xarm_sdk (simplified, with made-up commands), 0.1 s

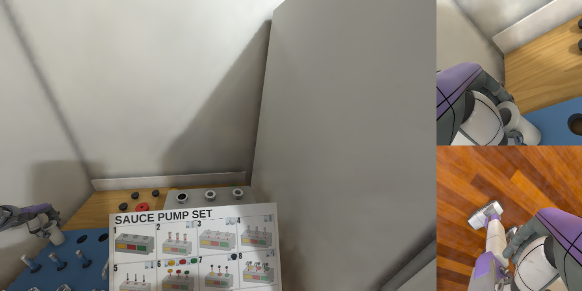R -28 -214 491, 75 43 -51, -60 12 -79, 30, tips 15 25 124, 21 69 125, 4 69 126, -12 70 122. L 375 650 869, 0 0 -100, -86 -52 0, 22, tips 15 -27 124, 24 -65 126, 6 -64 124, -10 -40 63. Base. Camera 173 18 1354, 88 17 -45, 20 -98 0
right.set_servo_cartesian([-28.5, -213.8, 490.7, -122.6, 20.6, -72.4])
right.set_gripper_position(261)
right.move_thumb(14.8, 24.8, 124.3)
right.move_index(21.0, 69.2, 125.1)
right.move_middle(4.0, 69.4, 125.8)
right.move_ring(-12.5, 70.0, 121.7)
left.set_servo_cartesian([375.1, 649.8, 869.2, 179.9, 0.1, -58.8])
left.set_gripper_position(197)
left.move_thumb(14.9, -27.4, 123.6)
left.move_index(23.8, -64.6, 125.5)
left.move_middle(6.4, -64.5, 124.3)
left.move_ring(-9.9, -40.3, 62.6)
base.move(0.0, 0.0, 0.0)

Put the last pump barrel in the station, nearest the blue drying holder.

right.set_servo_cartesian([-28.5, -213.9, 490.7, -122.6, 20.6, -72.4])
right.set_gripper_position(262)
right.move_thumb(14.6, 24.5, 124.3)
right.move_index(21.0, 69.1, 124.8)
right.move_ring(-12.5, 70.3, 121.8)
left.set_servo_cartesian([375.3, 648.9, 887.1, 179.9, 0.1, -58.8])
left.set_gripper_position(67)
left.move_thumb(16.6, -42.4, 118.9)
left.move_index(22.4, -56.0, 122.6)
left.move_middle(6.3, -58.4, 122.2)
left.move_ring(-10.0, -40.3, 60.2)
base.move(-0.2, 0.1, 0.0)
